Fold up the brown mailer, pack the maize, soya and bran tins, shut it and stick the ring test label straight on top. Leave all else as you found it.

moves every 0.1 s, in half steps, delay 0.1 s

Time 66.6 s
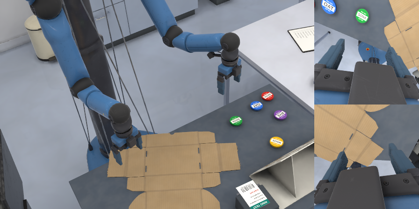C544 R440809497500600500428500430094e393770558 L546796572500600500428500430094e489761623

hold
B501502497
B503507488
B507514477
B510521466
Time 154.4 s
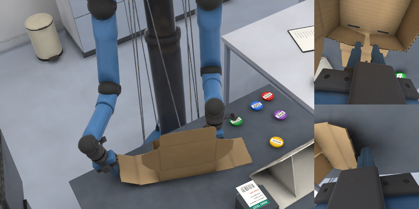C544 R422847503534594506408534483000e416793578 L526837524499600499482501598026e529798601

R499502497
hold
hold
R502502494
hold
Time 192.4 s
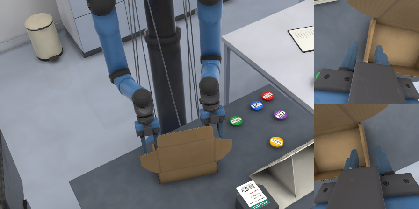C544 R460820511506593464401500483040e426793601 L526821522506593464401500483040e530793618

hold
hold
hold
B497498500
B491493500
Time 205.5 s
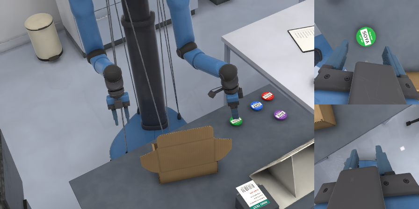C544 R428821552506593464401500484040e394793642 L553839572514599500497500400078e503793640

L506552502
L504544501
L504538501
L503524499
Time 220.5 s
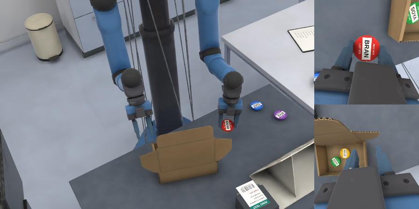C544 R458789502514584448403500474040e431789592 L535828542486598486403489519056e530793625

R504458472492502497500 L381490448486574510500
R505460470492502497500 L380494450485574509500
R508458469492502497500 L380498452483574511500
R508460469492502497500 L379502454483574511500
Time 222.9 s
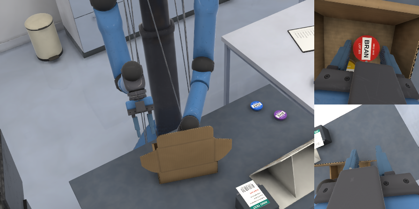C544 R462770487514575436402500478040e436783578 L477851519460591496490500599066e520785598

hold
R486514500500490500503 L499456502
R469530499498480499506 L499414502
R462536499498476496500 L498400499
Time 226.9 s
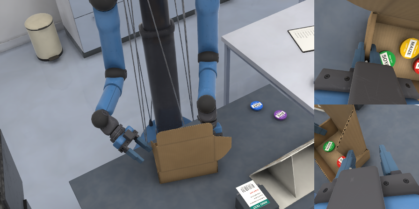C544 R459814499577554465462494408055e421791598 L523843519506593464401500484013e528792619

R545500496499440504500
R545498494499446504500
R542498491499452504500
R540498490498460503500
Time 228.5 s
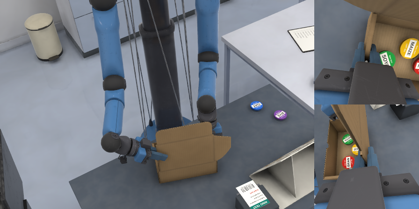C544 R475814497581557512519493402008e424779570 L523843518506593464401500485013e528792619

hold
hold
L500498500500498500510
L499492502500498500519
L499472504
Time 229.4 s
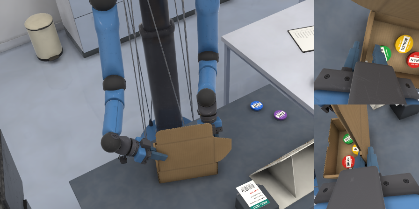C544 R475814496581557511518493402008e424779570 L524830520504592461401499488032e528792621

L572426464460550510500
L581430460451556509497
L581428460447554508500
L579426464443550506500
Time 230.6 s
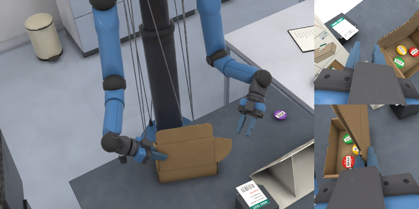C544 R475814496581557511518493402008e424779570 L551802508459553426414505551029e538792619

R501500496504500501500 L473524458500506500500
R501500496506500499500 L464528450500508500500
R501500496506500499500 L466524456500508500500
L472518489
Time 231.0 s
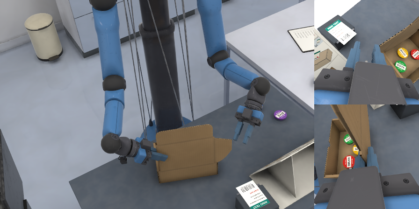C544 R475814496581557513518496402008e425778568 L545807499456553428417505555029e539790612

L471512522
L469512540
R506500502500500500500 L469508540
L468502534502500501500
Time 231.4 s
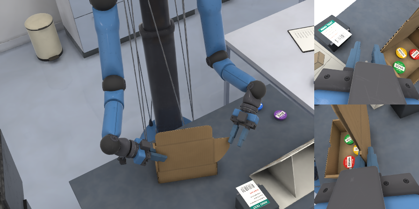C544 R475814495581557513518497402008e424778567 L541809503455553428417505555029e536792619

L469494530504498501500
R504500501 L472484525507496500500
L472474520509494501500
L469476518508490503500
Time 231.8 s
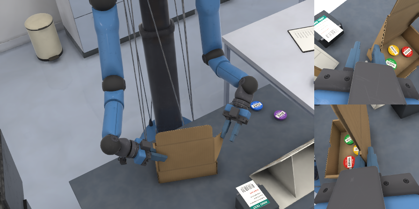C544 R475814496581557514519498402008e424778567 L535807509457556429416503554029e533793624

L464484515504486501500
L458492509502488501500
R502504501496502502500 L460496507499492502500
R502504508487502501500 L473504516
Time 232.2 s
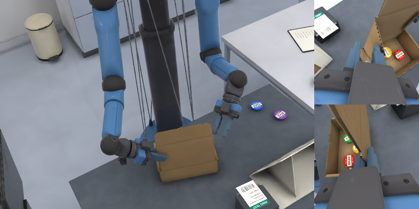C544 R475813496581556514519497402008e424778567 L527804511463558427411501546029e530793629

R501504517476504501500 L488512526
R500506522469504499500 L496518531
R498506521469502496500 L496520531
R498506521470500495500 L496522528
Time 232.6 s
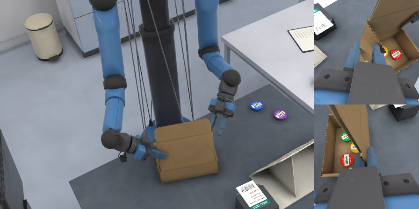C544 R475814500582557502518477405008e424784579 L524808517463557427411501545029e529793636

R498508521470500495500 L497524527
R498510521469500496500 L498526525
R498510521469500496500 L497526522
R500512519472500496500 L496528521
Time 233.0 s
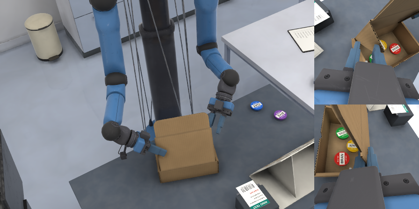C544 R475816504583555490517457411008e423789591 L524812522463557427411500545029e527793643

R500512519472500496500 L497528519
R498514518469500496500 L498530518
R498514518469500496500 L499530516
R498514518472500496500 L497532515
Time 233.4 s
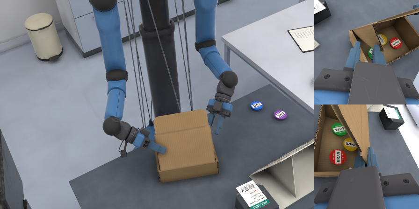C544 R474818507584549478516438423008e423792602 L523819527463557427411500545029e526792648

R499514516473498497500 L497530512
R501510510482498498500 L498518506
hold
hold
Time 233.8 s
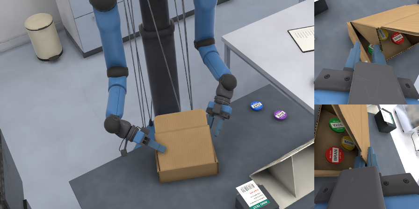C544 R474821510585544471515427434008e423793607 L523824529463557427411500545029e525792649

L532480516503500499500
R501502503498498499500 L559458527504502498492
L532436499511508495500
R500500500498500499500 L490420465519512489471
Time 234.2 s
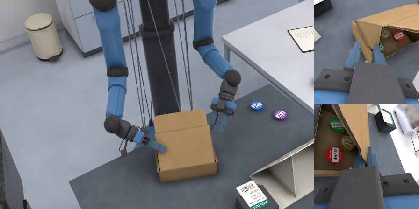C544 R474821510585543471515426434008e423793607 L530818532463559429412500547029e525792646

R499500497 L455420459527508484500
R499502497497500498500 L432430472533498483500
L413444493533488483500
R499500502 L401456512527482484500
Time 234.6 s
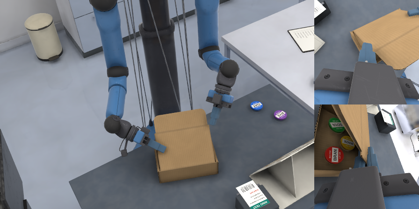C544 R474821510585543471515425435008e423793607 L519801525469577444413500549000e530793627

L396466520522480488500
R499500502498500499500 L396476523517480492500
L409494526512484496500
R500500500498500499500 L427510531507490500500
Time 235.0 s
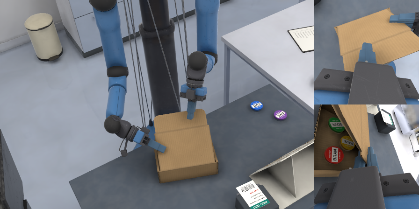C544 R474821510585543470515425436008e423793608 L496795529484587453406501535000e524792618

L457526536498496503500
R502502501497500498500 L485538538486500507500
L498546532477502509500
R500498500498502499500 L500550526472502510500
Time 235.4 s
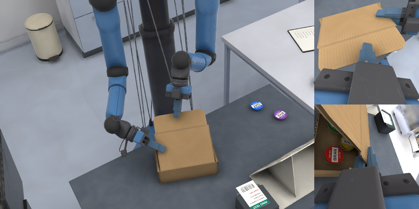C544 R474822511586542470515424437008e423793608 L488801536483584448405500531000e528793632

L501554517469500511500
L502556508469500511500
L503558492477502509500
R500498500501500498500 L504558479487502506500
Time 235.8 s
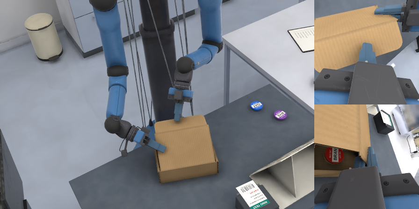C544 R474822511586541469515423438008e423793609 L488812539477568430405500532000e537792649

L504552464493500503500
L506544458
R500498500501500498500 L504528472
hold
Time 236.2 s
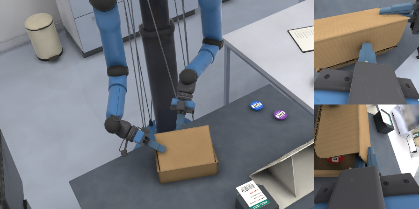C544 R474822510585541468515422439008e423793609 L489821531475563427405500532000e535792647

hold
L502504497
hold
R501500506497498498500 L501510498
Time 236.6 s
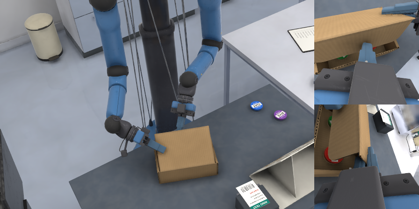C544 R474822510585541468514422439008e423793609 L489822531475564427405500532000e535792647

R501506510486498496500 L501522503
R500510512479498496500 L501530506
R501512513478498497500 L500530507
R501512513476498496500 L501530506
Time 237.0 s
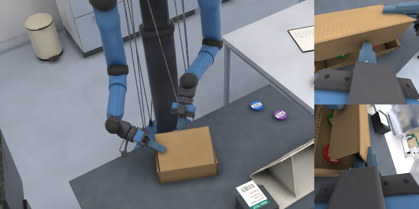C544 R474824512586536463513415448008e423793613 L489826532476564427405500532000e536792648

R500514512476498496500 L499532504
R501512510482498498500 L501526503
hold
hold
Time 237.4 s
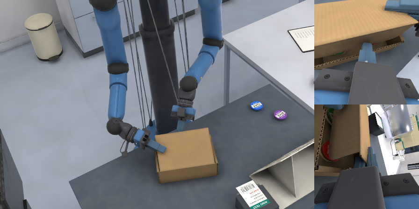C544 R473826513586528458511408461008e423793616 L488831534476564427405500532000e536792649

R501500503500498500500
hold
L501484510
L499452535
R501502506 L501424532500500500500
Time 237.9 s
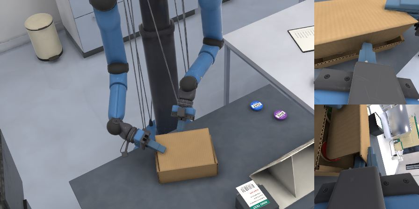C544 R473826513586528458511409461008e423793616 L488828536476564428405500532000e538791652

L509416504503500499500
L516434465509500497500
L520474429519500493500
R499502497500500500510 L521508425522500493500
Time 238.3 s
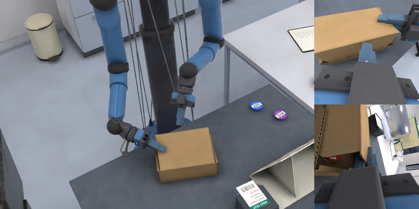C544 R474826514587528459511408461008e423793616 L491813532477570432405500532000e533793643

L515526448519500493500
L508526477511500495500
L503514495
R491496506
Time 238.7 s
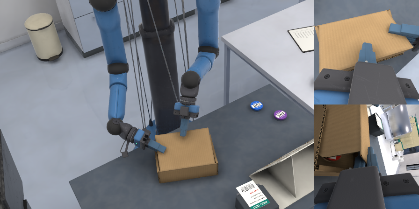C544 R474827513587528459511409461013e423793616 L493818524479577439405500532000e529793634

R476490511
R466488516
R465486517
R465486517
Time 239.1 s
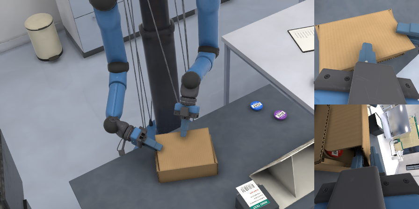C544 R468825516587528459511408461018e423793619 L493818524480576439405500532000e529793634

R465486517
R472490513 L499510504
R488496507 L500524512
L499536516
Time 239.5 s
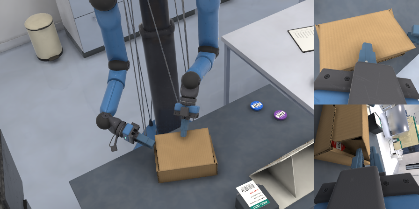C544 R461822519587528459511408461018e423793622 L493819525480576439405500532000e530793635

L499540516
R500500500 L500538512
L499538509
L500534507
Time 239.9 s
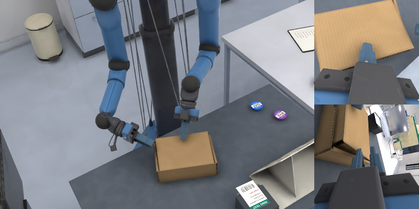C544 R461822520587528459511408461018e423793622 L493828528480576439405500532000e531793639

L501526503
L500516500
L500506500
hold
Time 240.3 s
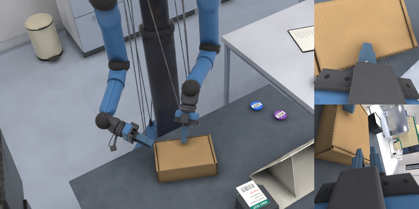C544 R461822519587528459511408461018e423793622 L493833529480576439405500532000e531793640

hold
L507464493501502496500
L519434482498506489513
L549452455494510470500
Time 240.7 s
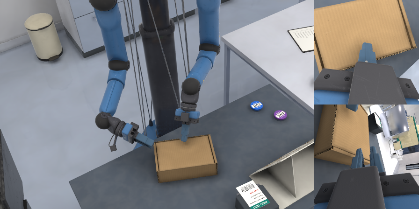C544 R461822519587528459511408461018e423793622 L495826527481577439406504534000e531793638

L576488432491514451525
L588502421490514443500
L591504421488514442518
L591502421487516439500
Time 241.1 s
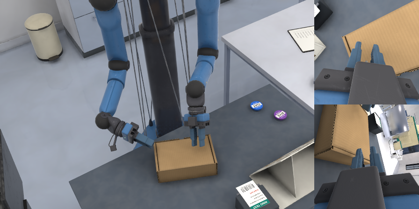C544 R461823519587528459511408461018e423793622 L513825511505575434420542542036e528793627

L589502420490516438504
L586500420492518442500
L584500419494520443500
L583502418496522445500
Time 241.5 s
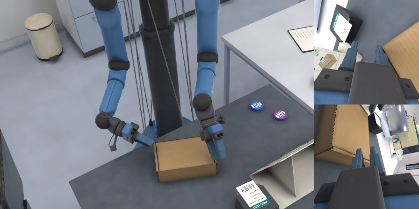C544 R461822519587528459511408461018e423793622 L533825494526565428453573549040e527791615

L576502425500524450500
L547500454499516468500
hold
L502498501
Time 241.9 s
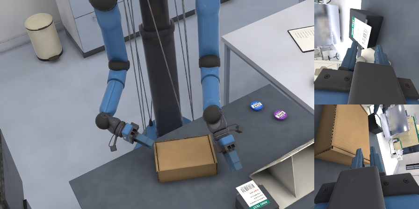C544 R462823519587528459511408461018e423793622 L543826483533557425477582553040e528789607

hold
L502504497
L513526480500498500500
L525544462
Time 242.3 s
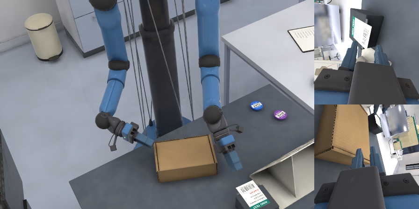C544 R461822520587528459511408462018e423793622 L545828482533557425477582552040e528789606

L526542453
L524530453
L520516458
L516504465500500500480
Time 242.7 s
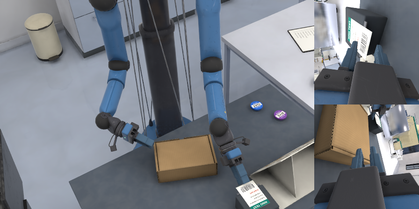C544 R461823519587528459511408461018e423793622 L550835472534557425477582552040e530784594

L509494482
L501488498500498500460
L497486505
L498486503500500500500
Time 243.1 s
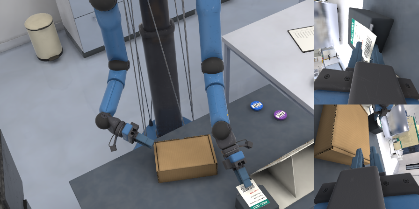C544 R461822519587528459511408461018e423793622 L551833470534557425476582552008e530783592

L501492503
hold
hold
hold
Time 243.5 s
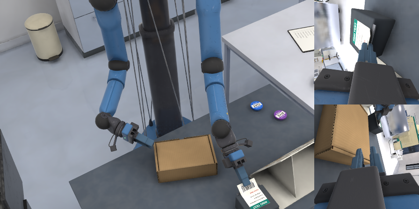C544 R461823519587528459511408461018e423793622 L551832470534557425477582552000e530783592

hold
L499478502
L500456500
L502438497
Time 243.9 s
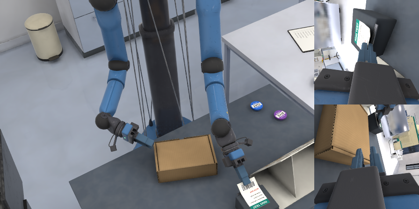C544 R461823519587528459511408461018e423793622 L551828470534557425476582552000e530784593

L504428493
L503418492
L503420492
L502450494
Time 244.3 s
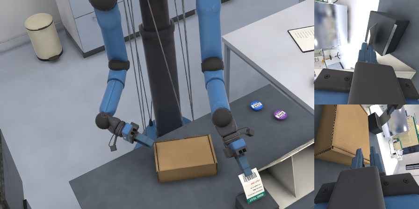C544 R461822519587528459511408461018e423793622 L552811468534557425477582552000e530783592

L501484498
hold
L500500500
R501492498500498500500
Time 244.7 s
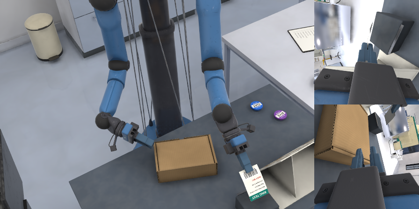C544 R461822519587528459511408461018e423793622 L552809468534557425476582552000e530783592

R502452494502496501500
R503408492502494501500
R500388500500498500500
R497394508498504499500
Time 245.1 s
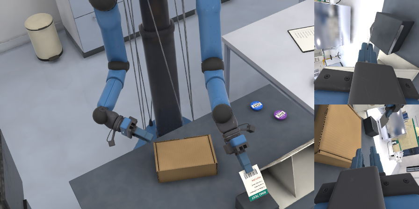C544 R462806518587529461513409461018e423793620 L552809468534557425477582552000e530783591

R497436508498504499500
R499478504
hold
hold
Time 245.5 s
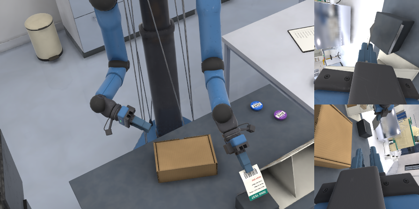C544 R461797520587528459512408462018e423793621 L552809468534557425476582552000e530783591

B500500499
B494498489
B485494472
B476491457
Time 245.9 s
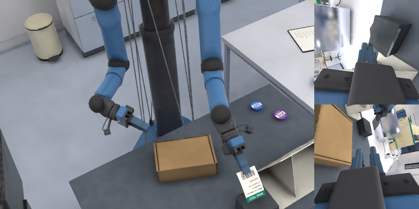C544 R456798522585529456510409461018e421793626 L544810467531558424478582553000e526783592

B473490450
B475491454
B482494467
B492498485
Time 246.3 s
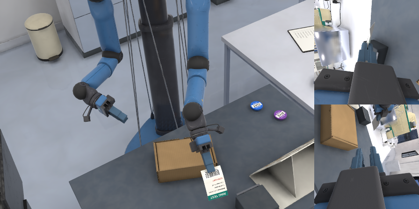C544 R432797538578527444504408461018e413793643 L512807472521557420487582555000e514783595

hold
hold
hold
hold
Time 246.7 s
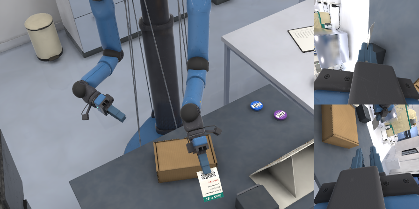C544 R434798535578529445505409460018e414793643 L514810469520558421486582556000e514783595

hold
hold
hold
hold
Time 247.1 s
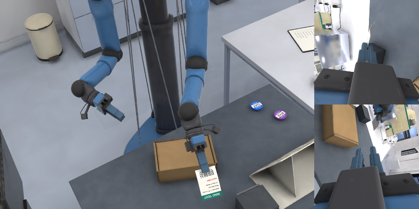C544 R433797537578528444505408460018e413793644 L513808470520557420486582555000e513783595

hold
R518520469528506502495 L480502537500502500500
R537538440555512503482 L460502579498506499500
R544542433563516506500 L456502593498506499500
